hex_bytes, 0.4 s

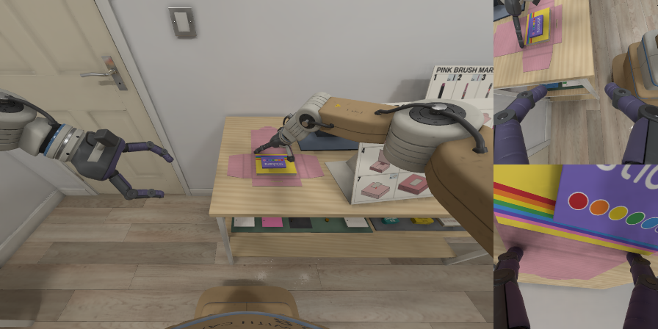R 110 455 534, -17 82 55, -95 0 -30, 126, tips 0 -75 146, 0 74 147. L -196 294 249, 64 74 20, 0 26 -97, 73, tips 0 45 146, 0 -45 147. Base. Head 0 46. Camera 469, 0 72 69, 100 0 0

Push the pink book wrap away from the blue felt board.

97B9EE71380B81E8110998008008008008008008017FA8058008008006B9800800800800800800800800800800800
